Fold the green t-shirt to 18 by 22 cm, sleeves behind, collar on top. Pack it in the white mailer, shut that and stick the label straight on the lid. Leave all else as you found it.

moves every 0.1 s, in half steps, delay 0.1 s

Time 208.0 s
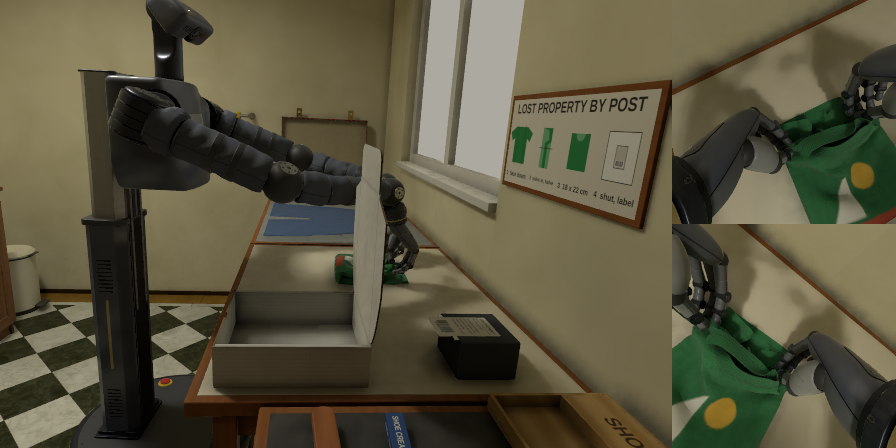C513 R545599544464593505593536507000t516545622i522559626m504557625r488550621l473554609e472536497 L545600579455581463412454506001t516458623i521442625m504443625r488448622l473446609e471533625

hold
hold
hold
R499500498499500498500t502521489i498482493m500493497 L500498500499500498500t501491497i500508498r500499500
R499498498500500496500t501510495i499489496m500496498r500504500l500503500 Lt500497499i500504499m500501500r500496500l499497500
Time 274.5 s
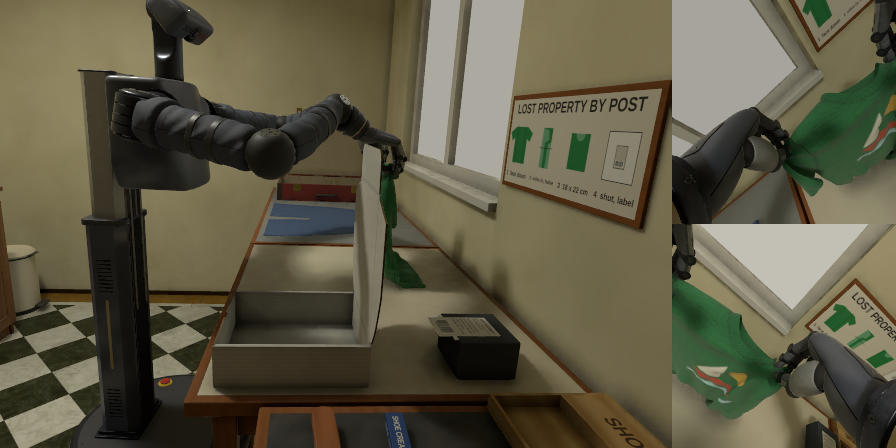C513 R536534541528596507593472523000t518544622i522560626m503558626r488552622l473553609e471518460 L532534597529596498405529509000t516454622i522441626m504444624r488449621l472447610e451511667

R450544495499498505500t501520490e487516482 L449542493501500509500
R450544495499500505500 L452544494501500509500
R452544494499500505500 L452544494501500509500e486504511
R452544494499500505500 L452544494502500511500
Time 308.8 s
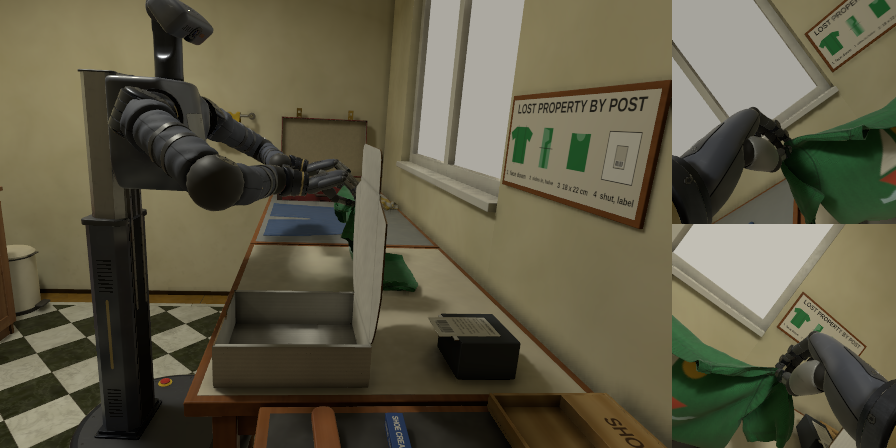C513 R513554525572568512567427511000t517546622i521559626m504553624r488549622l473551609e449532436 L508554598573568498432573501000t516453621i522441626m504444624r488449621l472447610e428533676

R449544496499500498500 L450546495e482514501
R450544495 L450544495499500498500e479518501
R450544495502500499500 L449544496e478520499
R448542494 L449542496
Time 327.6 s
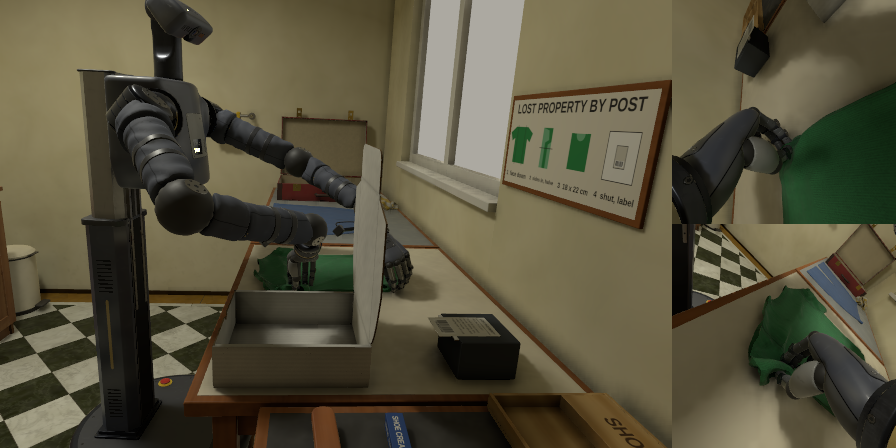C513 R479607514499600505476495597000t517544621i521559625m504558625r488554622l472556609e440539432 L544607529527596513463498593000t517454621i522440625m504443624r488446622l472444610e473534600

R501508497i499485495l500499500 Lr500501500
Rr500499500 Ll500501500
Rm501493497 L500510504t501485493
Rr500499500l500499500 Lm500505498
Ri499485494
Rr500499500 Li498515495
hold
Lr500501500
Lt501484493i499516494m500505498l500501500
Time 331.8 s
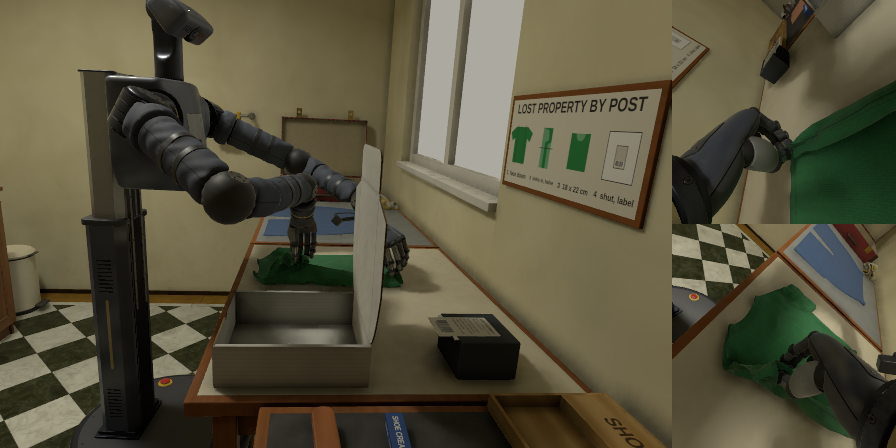C513 R477594536501599483494517598000t516543622i521559626m505558625r488553622l472554609e455536445 L544600540531595492466519592000t516456623i521443626m504444625r488449622l472447610e471537622

R496506528490506499500 L498502515490502499500
R496508528490506499500 L498502515490502499500
R497510525491504501500 L499502514492502498500
R498510520493504500500 L500502512492502498500
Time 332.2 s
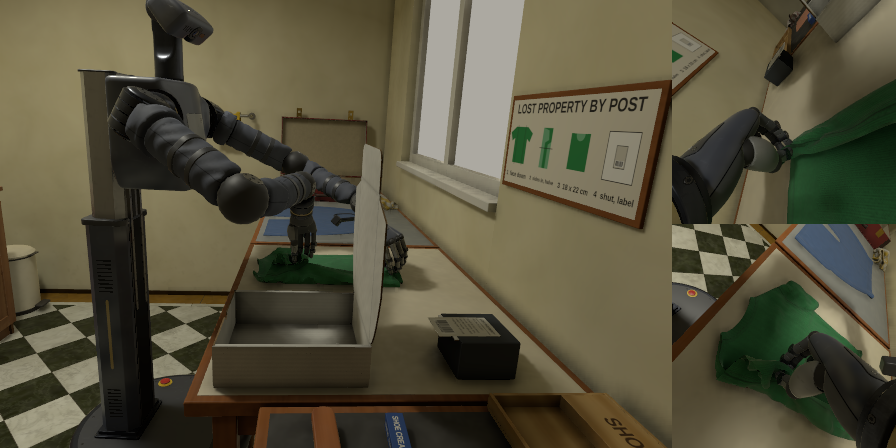C513 R477595542500597476498524597000t516543622i521559625m505558625r488553622l472554609e460538453 L543600543532594485468526591000t516456623i521443626m504444625r488449622l472447610e468539626

R498508515495502499500 L501502509
R497504511496502500500 L500502507496500500500
R499502505
hold
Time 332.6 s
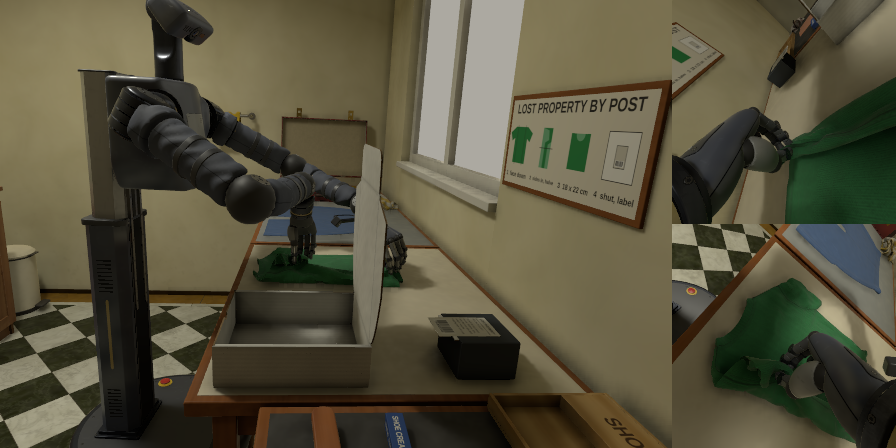C513 R476597545500596472500528596000t516543622i521559625m505558625r488553622l472554609e462539458 L543601544532593481469530590000t516456623i521443626m504444625r488449622l472447610e466542628

hold
R500500500
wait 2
R499500503497500499500 L500500504499502498500
R500500507 L498500508497502499500
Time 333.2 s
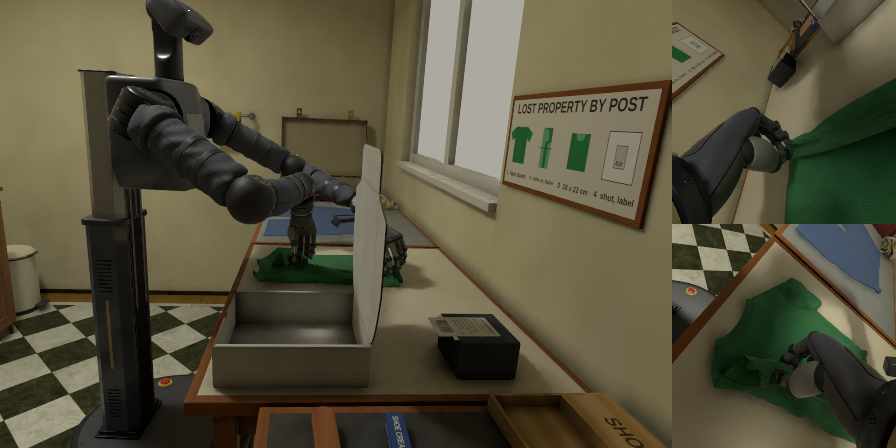C513 R476597545500596472500528596000t516543622i521559625m505558625r488553622l472554609e462539458 L544600544532593481469530590000t516456623i521443626m504444625r488449622l472447610e466542628

R498500513496502500500 L498502513495500499500
R499502517494502501500 L499502514492502498500
R498502520493502500500 L500500519490502499500
R498504520493504500500 L499502522490502499500
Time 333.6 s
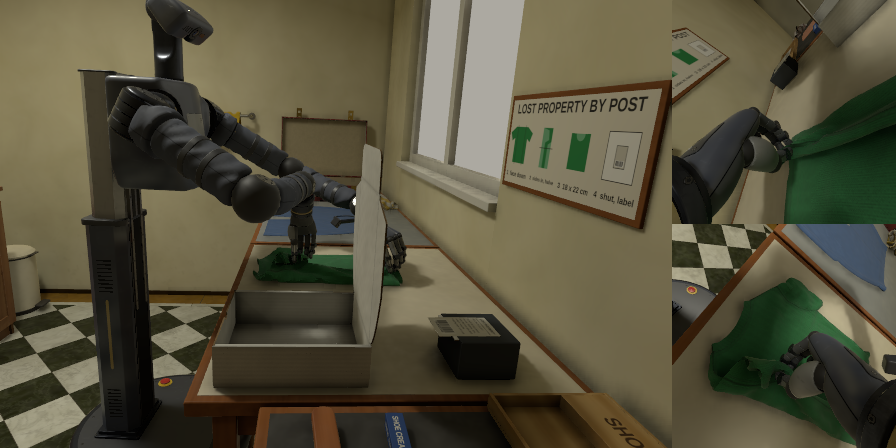C513 R476597548499595468501532595000t516543622i521559625m505558625r488553622l472554609e464539462 L543601547533591476471534589000t516456623i521443626m504444625r488449622l472447610e464545629

R498504520493504500500 L500502519489502497500
R498506520492502498500 L499504517489502497500
R500506519490502499500 L499504517489502497500
R499508517491502501500 L499504517491502496500
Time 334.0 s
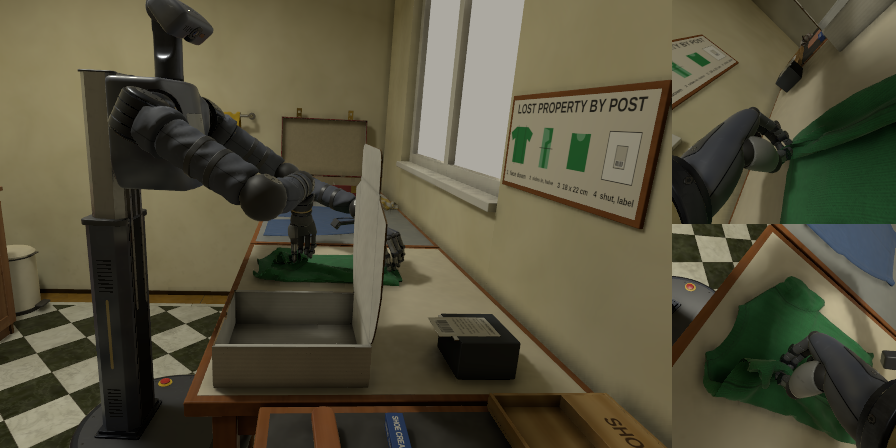C513 R476598552499593462503538593000t516543622i521559625m505558625r488553622l472554609e466540468 L543601551534588468472542586000t516456623i521443626m504444625r488449622l472447610e460550631

R499512517491502501500 L499506514491502496500
R498514515491500501500 L500510512492502498500
R498514513493500500500 L499510510492500498500
R499514510495502499500 L499508510493500497500
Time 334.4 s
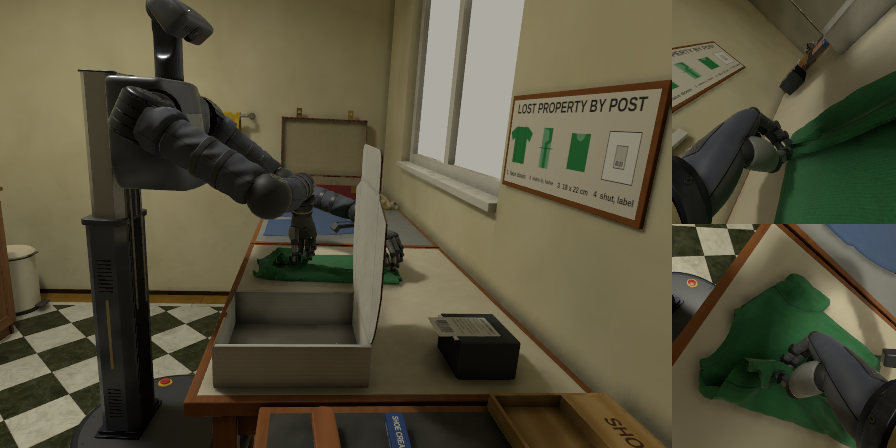C513 R475601555498590456504544590000t516543622i521559625m505558625r488553622l472554609e468540475 L543603554535585462475548584000t516456623i521443626m504444625r488449622l472447610e456555631

R500512507496502500500 L500508507496500498500
R500508507496500500500 L500506504497500499500
hold
hold
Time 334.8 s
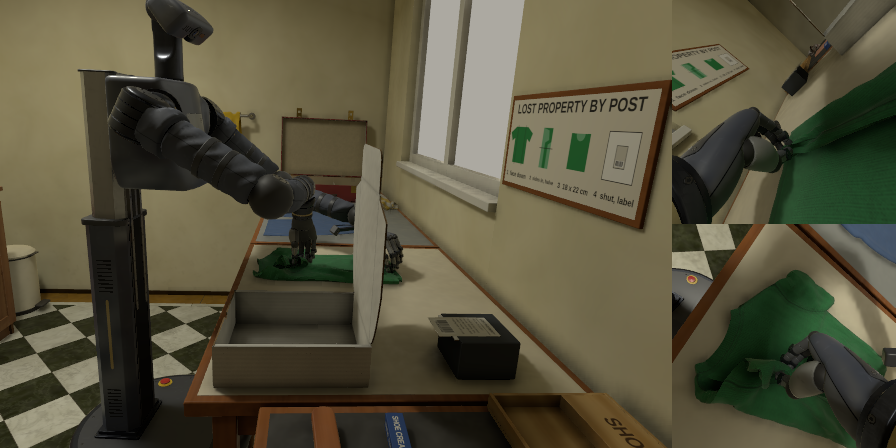C513 R475603557498588453505547588000t516543622i521559625m505558625r488553622l472554609e468541479 L543604555536584459475551582000t516456623i521443626m504444625r488449622l472447610e454557630

hold
hold
R498498501504500500500 L500496500504502502500e509486506
R499496503510500501500t501511495i500489496m500496498r500502500l500502500 L500496504507502503500t500498499i499505498m500501500r499498500l500498500e513478511
R499496503512500500500t499498501i500497499m500501500r500507500l500506500 L501496506509500504500t499506501i499499499m500496500r499492500l499492500
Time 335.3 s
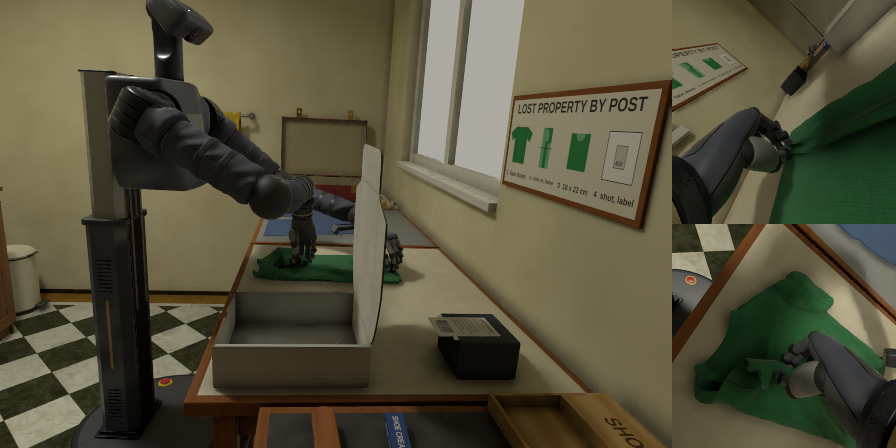C513 R475603557498589455505545589000t516543622i521559625m505558625r488553622l472554609e468541479 L543604555535585460475550583000t516456623i521443626m504444625r488449622l472447610e455556631

R498498501512500500500t499490503i500503500m499504501r500508500l500509500 L500496504509500504500t499510502i500497500m500495501r500492500l500492500
R497498502512500500500t498484503i500508500m499509501r500511500 L500494504508500505500t499516501i500490500m500490500r501492499l501491500
R498498501512500500500t499488501i500505500m500504500r500505500l501505500 L500496504508500505500t500508501i500495501m500496501r500494500
R501498502511500498500t500490500i500507500m500507500r500508500l501508500 L500496504509500504500t500509500i500492500m500493500r500490500l501492500
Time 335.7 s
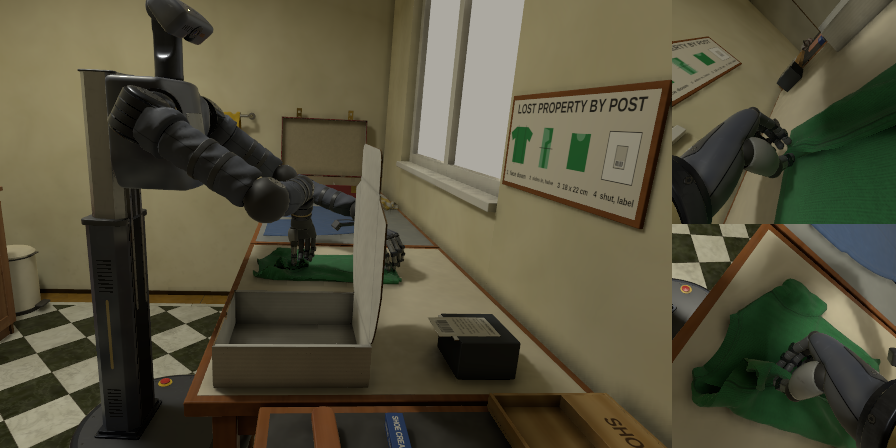C513 R475602558498593463505537593018t515531625i521564625m504564626r488563622l472563609e467542475 L543603557533588466474543586017t515469624i521437625m504437625r488440621l472437610e457552633

R499498503511500498500t500498500i500502500m500502500r500503500l500505500 L499496503508500502500t500503500i500497500m500497500r500494501l500494500
R498498501512500500500t500495500i500506500m500506500r500506500l500507500 L499498503508500502500t500506500i500494500m500494500r500493500l500492500
R498498501512500500500t500498500i500503500m500503500r500503500 L499496503508500502500t500503500i500498500m500497500r500497500l500496500
R499498503512500500500t500495500i500505500m500505500r500505500l500506500 L499496503508500502500t500505500i500495500m500495500r500495500l500495499
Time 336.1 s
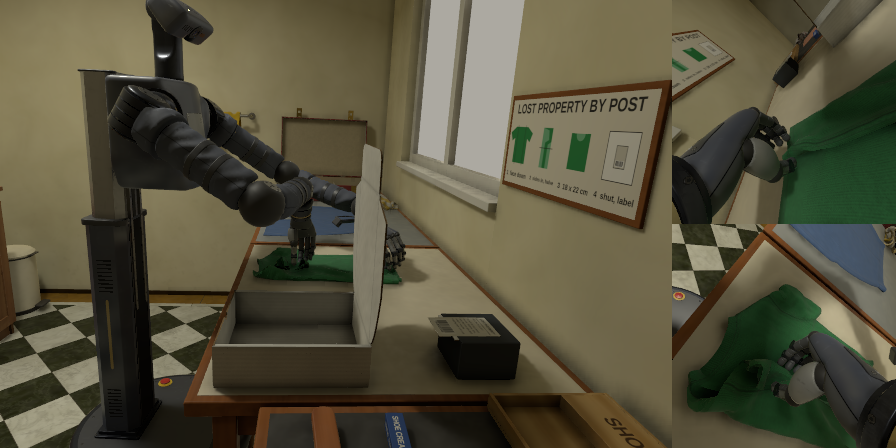C513 R475602558498596471505529596029t515525624i521569625m504569626r487569622l473571610e465544471 L543603558531591472473537589029t515475624i521431626m504431625r488431622l473428610e459549634

R501498502512500500500t500497500l500503500 L499496503509502504500i500497500
R498498501512498500500t500495500i500505500m500504500r500505500l500504500 L501496502508500505500t500505500i500495500m500495500r500495500l500495500
R498498501512498500500t500497500i500503500r500503500 L501498502507500503500
R500498500512500500500t500496500i500504500m500504500r500504500l500504500 L498498501508500502500t500505500i500496500m500496500r500496500l500496500
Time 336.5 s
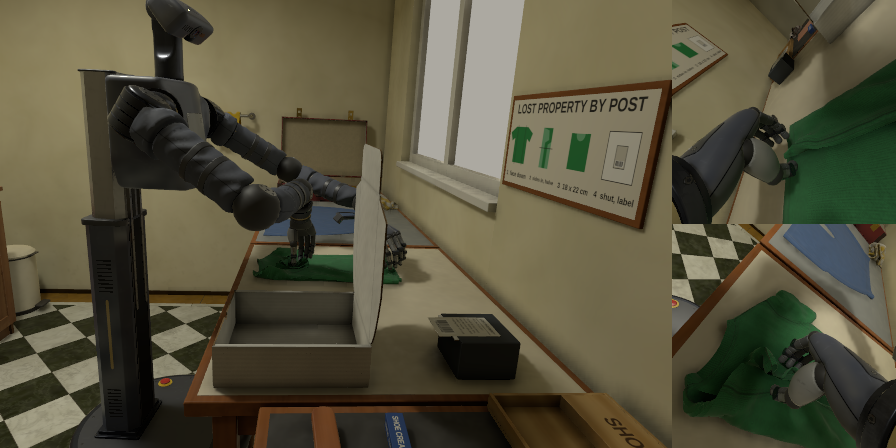C513 R475602559499598480504520598039t515520624i521574625m504574626r487575622l473576610e463545468 L543602559529593477472531591039t515480624i521426625m504426625r488426622l473423609e462545635

R500498500511500498500t500497500 L498498501508500502500i500497500m500497500r500497500
R500498500511498498500t500496500i500504500m500504500r500504500l500504500 L501496502507500500500t501504500i500496500m500496500r500496500l500496500
R499500503512498500500 L501498502505500501500m500498500l500498500
R500502504512500500500 L499494503507500503500
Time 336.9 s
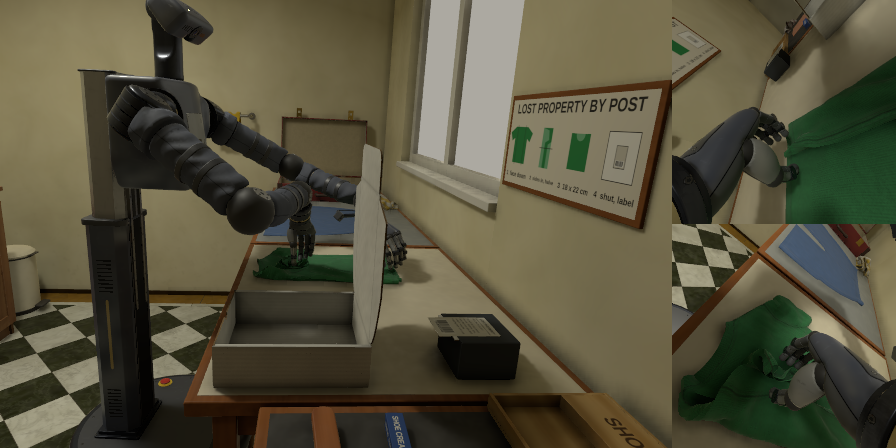C513 R475601560500599489503511599048t514516624i521579625m504579626r487579622l472581610e460547464 L543602559527595483472525593049t515485624i521421625m504421625r488421622l473419609e463542635

R500502504512500500500 L499490505t500500501i500501500r500501500
R501502509513498499500 L501486509505500504500t500499500i500501500r500501500
R499504514518498499500 L499484514508500505500l500501500
R499504517519498500500 L500480519507500503500i500501500m500501500r500501500
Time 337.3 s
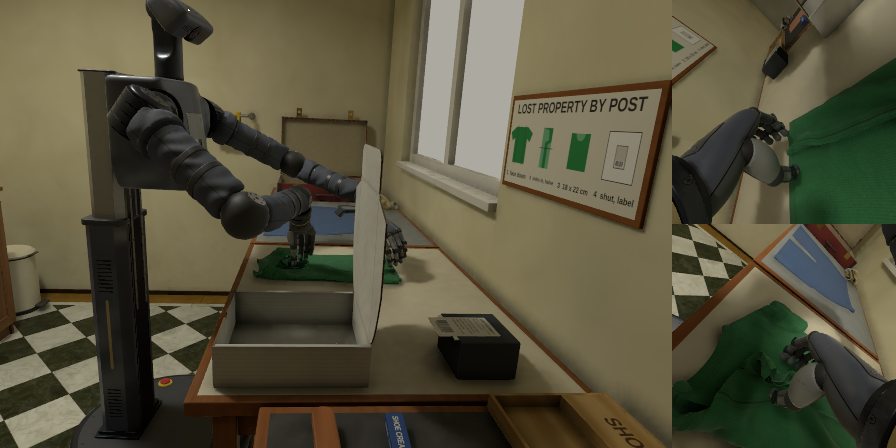C513 R475602562500600500502500600049t514515624i521579625m504579626r487580622l472581610e458549461 L543599561525596487471520594048t515484624i521422625m504421625r488421622l473419609e465538636

R500502519519498500500 L499482522505502504500t500499500l500501500
R497500523516498500500 L498484524505502504500t500495500i500503500m500502500r500501500l500501500
R497500525514498501500i500499500m500499500r500499500 L497484530t499500500i500501500m500501500r500502500l500501500
R497500525513498499500 L496486533501502502500t500494499i500504499m500502499r500501500l500501500
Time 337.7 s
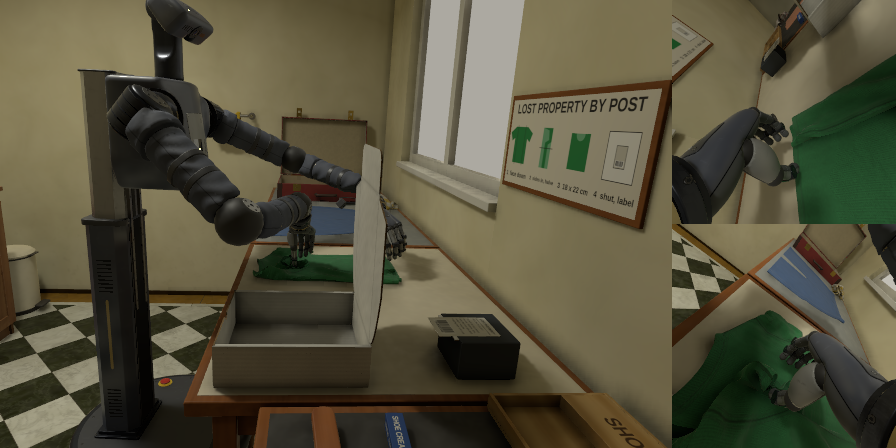C513 R475602567500599511501489599049t514515624i521579625m504579626r487580622l472581610e456551461 L543596566523597490472516595044t515482624i521424626m504423625r488422622l473420609e465536638

R495500526512498500500t501501500l500499500 L497486534501502502500t499500500i500501500m500501500r500501500l500501500
R493498527510498501500e504504514 L498490536t500501500m500501500r500501500l500501500
R496498528507498500500m500499500r500497500l500498500 L497492534501502502500t500502500m500499500l500502500
R498498527504498500500i500499500r500499500l500499500 L497496534502502503500m500501500r500501500l500501500
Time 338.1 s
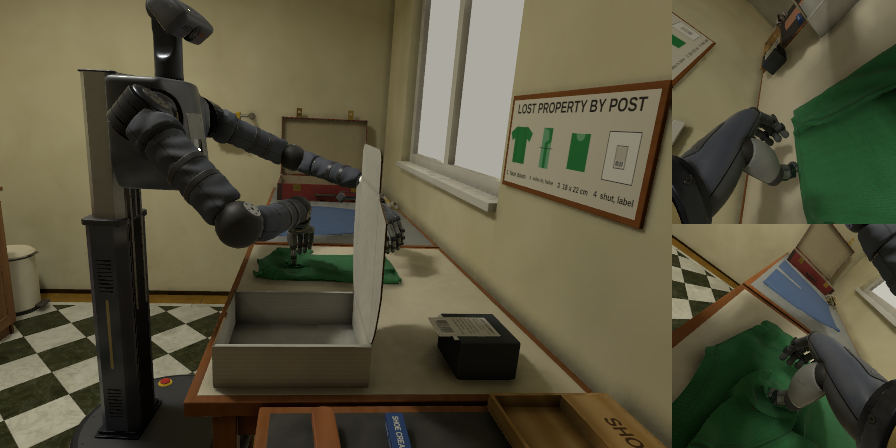C513 R474602573500598519499481598048t515515624i521578625m504578626r487579622l472581610e455553464 L542593574522597491472515595042t515481624i521425625m504424625r488423622l473421609e463535643

R496498528t500501500r500498500l500498500 L499496533i500501500m500500501r500501500l500501500
R497494530500498500500t500505500i500497500m500498500r500495500l500495500 L499498533503500501500t500495500i500503500m500502500r500501500e494490518
R498490532497496499500t500501500i500499500m500499500r500498500l500498500 L498500532503502501500t500499501i500501500m500502500r500501500l500501500
R499484533495496499500t500505499i500497499m500498499r500495500l500495500 L498498532503502501500t500494499i500504499m500502499r500501500
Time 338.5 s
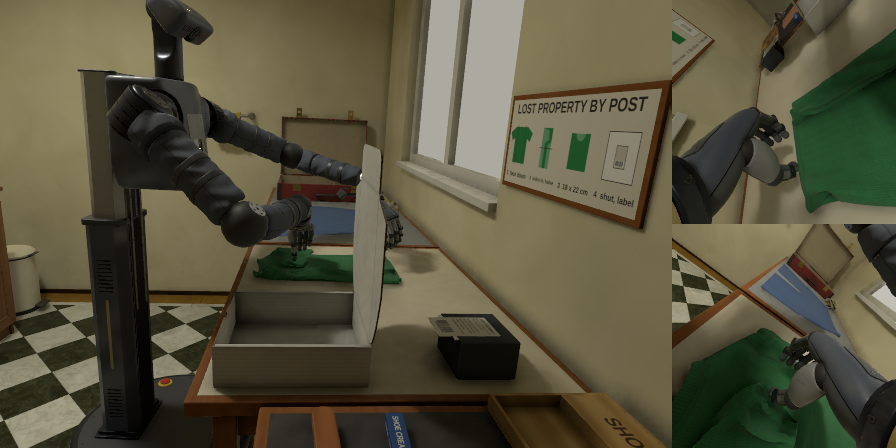C513 R473601580499598520498480598043t515518624i521576625m504577626r487574622l472577610e457554469 L542593581520598492473513595039t515479624i521427625m504425625r488425622l472423609e462533647

R499482533493498500500t499500500i500499500m500499500r500502500l500502500 L498500532t500501500i500501500r500501500l500501500
R499482533491498501500t500499500 L497500530503500501500t500501500i500499500m500501500r500501500l500501500
R499484533490498499500t500499500r500502500l500502499 L497500530503502501500t500502500i500499500m500499500r500501500l500501500
R500488535490498499500 L498500527503502501500t500501500m500501500l500501500
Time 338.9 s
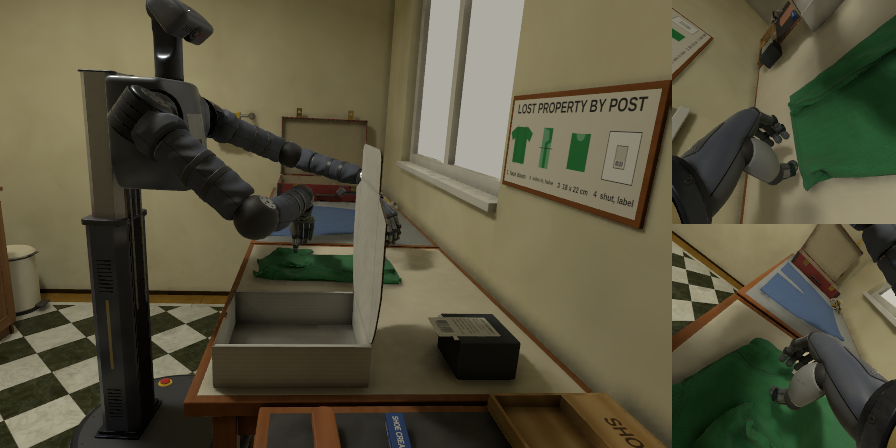C513 R473597588499599513495486599042t515518624i521575625m504575626r487576622l472578609e462552480 L541592589520598494474511596038t515479624i521427625m504426625r488426622l472424609e460533650

R502492534490498499500m500499500l500499500 L498500524m500499500r500501500l500501500
R500494535490498499500i500499500 L498502524503500501500t500495500i500502500m500501500
R500496535490498499500r500499500 L498506524501502502500t500499500i500500501m500501500
R501498537490498499500t500505500i500497500m500498500 L497508523501502502500t500495499i500502500
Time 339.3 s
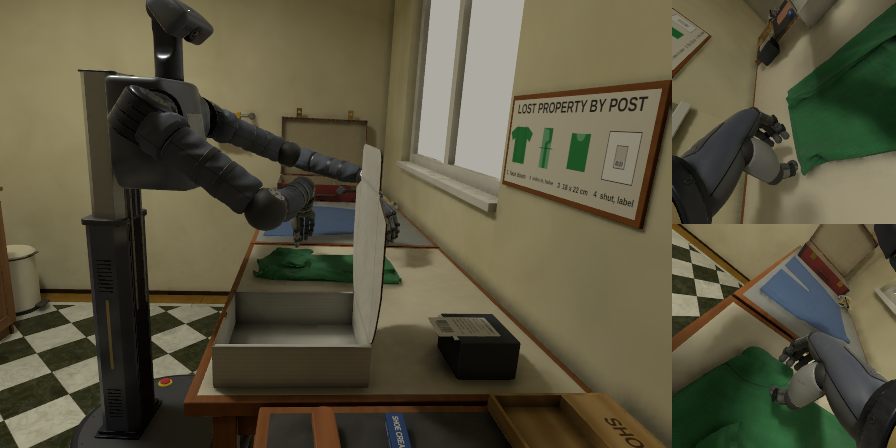C513 R473596595499600506494494600041t515519624i521575625m504575626r487575622l472577609e465549490 L541593594519598495475510596034t515477624i521428625m504427625r488427622l472425609e458533652

R500498535490500499500t500501500i500499500m500499500l500499500 L498508520501502502500t500502500i500499500
R499498533490500499500t500505499i500497499m500498499 L499508517
R499498529490498499500t500499500i500501500m500500499 L499508514501502502500i500499500r500501500l500501500
R499500522492498498500i500501500m500501500 L499508510
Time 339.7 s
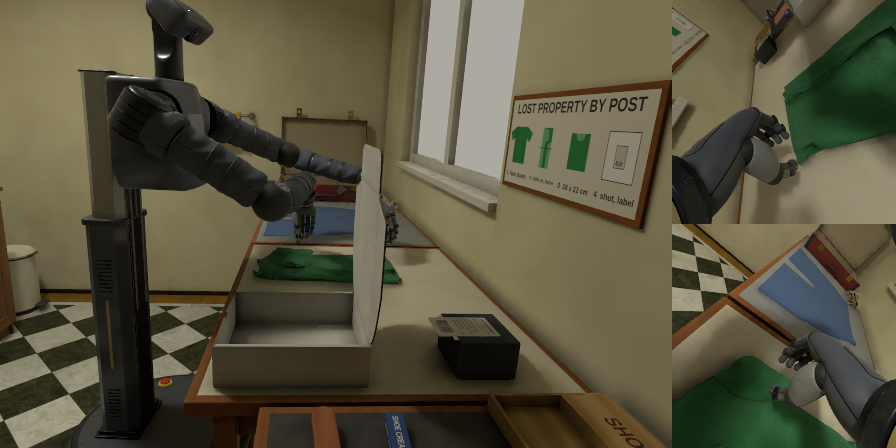C513 R474596601500600499493501600035t515523624i521572625m504573625r487574622l472576609e466547498 L541595598518598495476509597036t515478624i521428625m504427625r488427622l472425609e458533652

R501500513495500499500m500501501 L499504505
R501498506 L499502503
R499498503
hold
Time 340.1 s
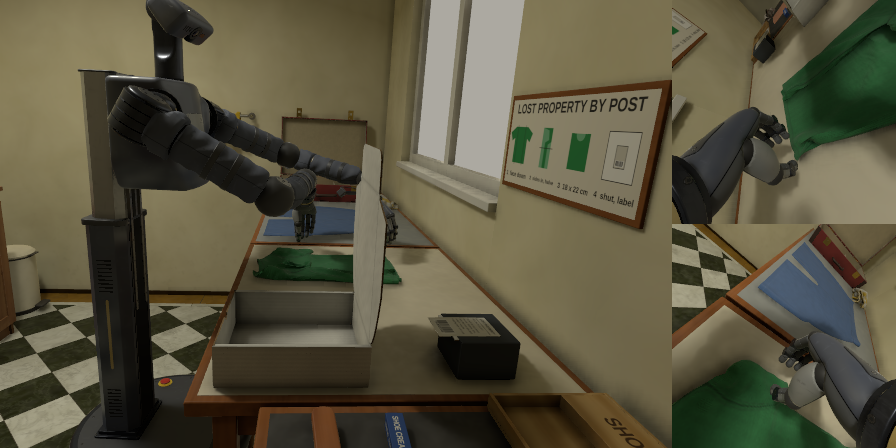C513 R474596604500600495493505600038t515521624i521574625m504574626r487574622l472576609e467545504 L541596599518598495476509597036t515478624i521428625m504427625r488428622l472425609e458534652

hold
R497502499m500499499r500499500 L500502496
R495506499498500501500l500499500 L499506494
R491510496497500499500t500504500i500498500m500498500 L498512492
R489514497497500499500t500501500m500499500r500499500 L499516491
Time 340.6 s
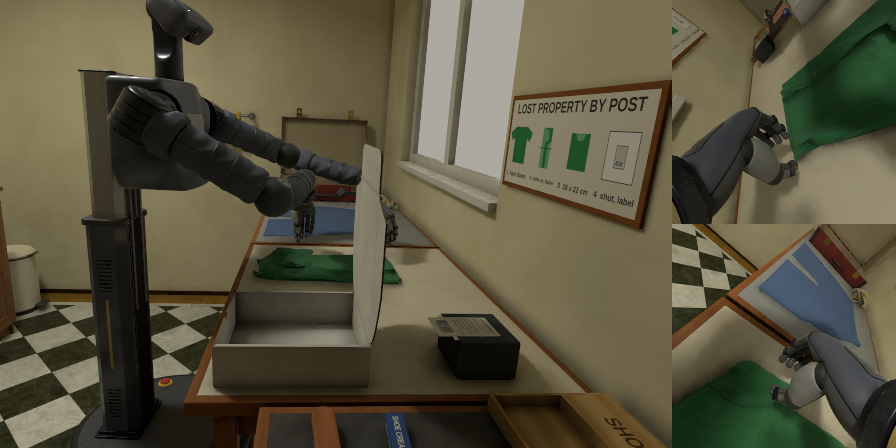C513 R473597604500600494493506600037t515521624i521574625m504573625r487574622l472575609e466546504 L540597598518598495476509597036t515478624i521428625m504427625r488428622l472425609e458534652

R489518497t500506499i500497500m500499500 L499520491501498502500e505502492
R490520499t500499500i500500501 L499522494
R492522498i500501500 L500522496
R495522499t500497501i500501500 L501522497
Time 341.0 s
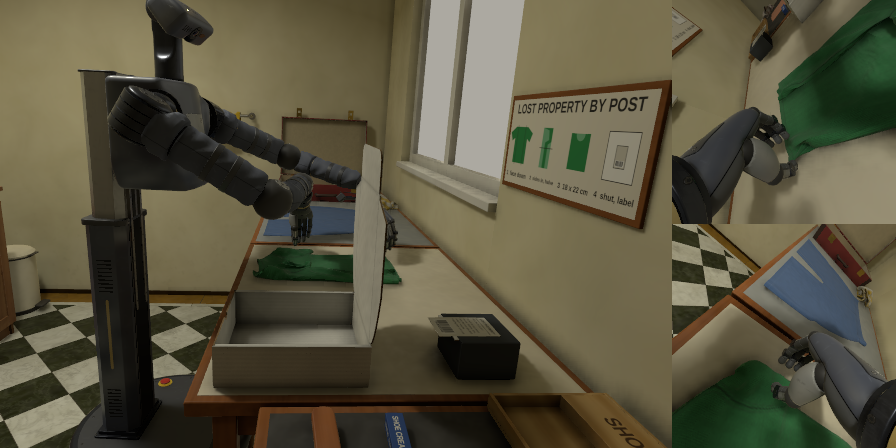C513 R471600603500600494493506600032t515525624i521571625m504572625r488573622l472575609e466548504 L540601597517598496476508597036t515478624i521428625m504427625r488428622l472425609e458535650

R499520498 L501520497
R499518498 L500516500
R498516501 L500512500
R500512500 L502508499
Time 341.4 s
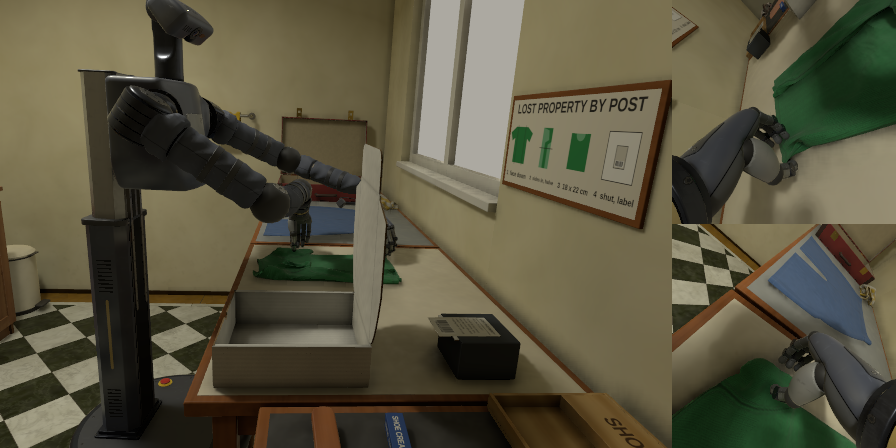C513 R470605603500600494493506600035t515522625i521572625m504572625r488573622l472575609e464550504 L540605596517598496475508597036t515478624i521428625m504427625r488428622l472425609e459537648

hold
hold
hold
R500502500 L498502501
R500504500
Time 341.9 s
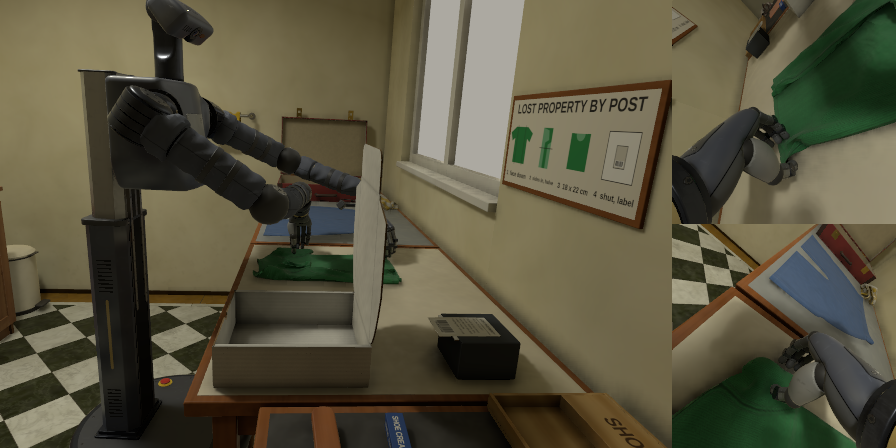C513 R470606603500600494493506600035t515522625i521572625m504572625r488573622l472575609e464550504 L541606596517598496476508597036t515478624i521428625m504427625r488428622l472425609e459538648

R497508499 L500504500
R499508498
R499508498497500499500 L501502497
R499510498 L500504500
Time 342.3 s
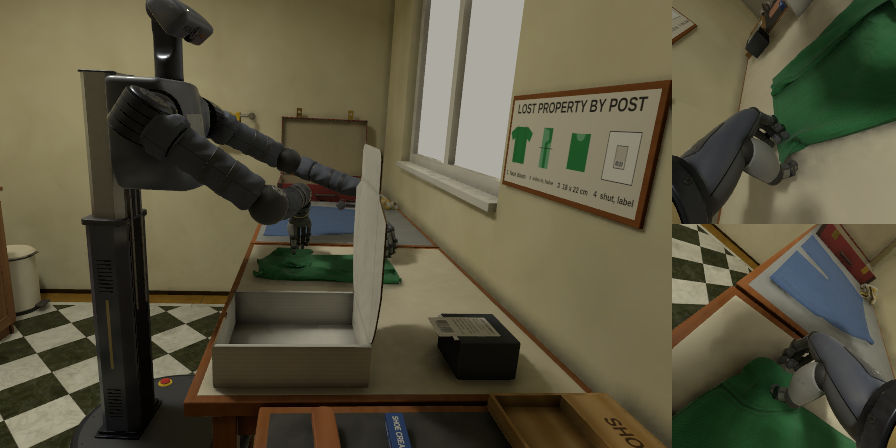C513 R470607603500600494493506600035t515522625i521572625m504572625r488573622l472575609e463551504 L541607596517598496475508597036t515479624i521428625m504427625r488428622l472425609e459538647

hold
R500508496 L501506502
R500508496498500501500 Lt500499501
Lt500499501
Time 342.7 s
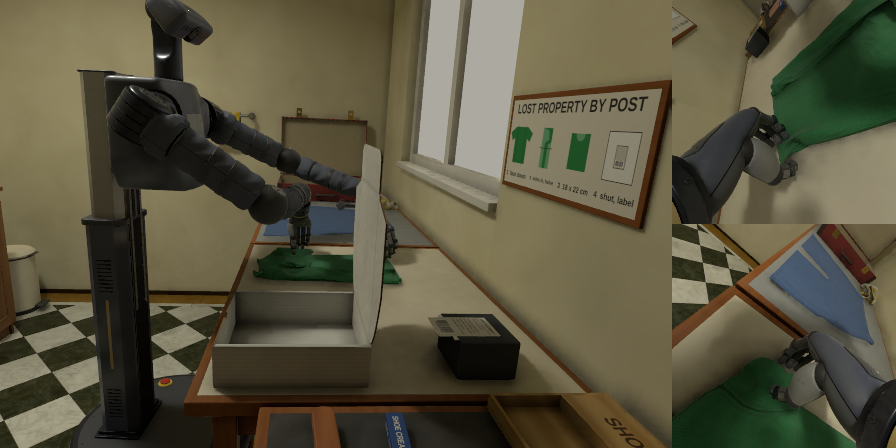C513 R470607603501600494493507600035t515522625i521572625m504572625r488573622l472575609e463551504 L541607596517598496475508597036t515479624i521428625m504427625r488428622l472425609e459538647

hold
Ri501501501
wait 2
Rt500500499i501502500
R501508497500500500500 L502508499503500501500
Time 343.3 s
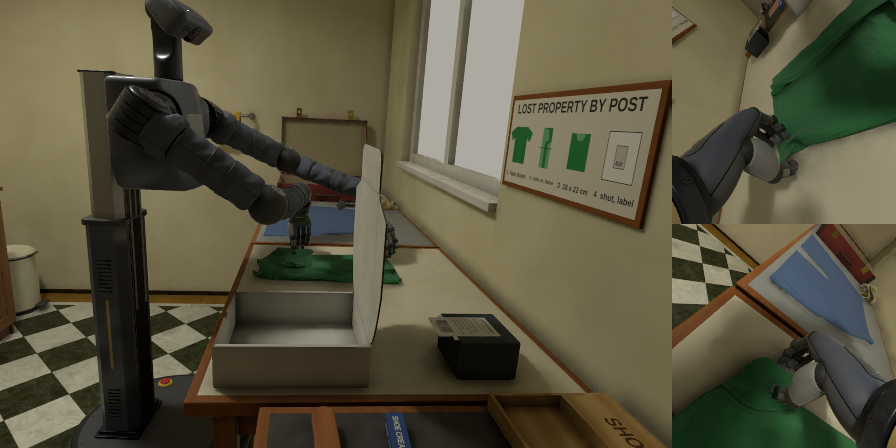C513 R470607603501600494493506600035t515522624i521571625m504572625r488573622l472575609e463551504 L541607596517598496475508597036t515478625i521428625m504427625r488428622l472425609e459538647

L502508499505500501500
L502506499505500501500
Rt500501500i500499500r500494500l500494500 Lt500496499i500501500r500505500l500505500
R498506497t501509499i499495499m500498499 L501504497t500489498i500505499m500502500
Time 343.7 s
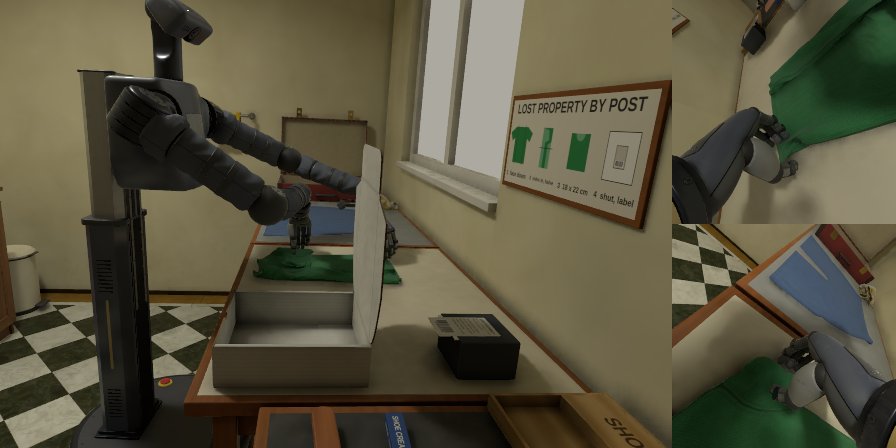C513 R470607603501600495493505600035t515522624i521572625m504572625r488572622l472575609e463551504 L541607596516599500475504597036t515478625i521428625m504427625r488428622l472426609e460537647

R499506494t501516497i499492498m500496499 Lt501483496i500508499m500503500
R500506493496500500500t502522494i500488497m500494498l500498500 L500504496t502477493i500512497m500506498
Ri500490498m500494499r500498500l500498500 L501502497498500501500t502481493i500511497m500507498r500502500l500502500
R501504497496500500500t501513496i500491499m500494500r500497500l500496500 L501504497t501487496i500509498m500506499r500503500l500504500
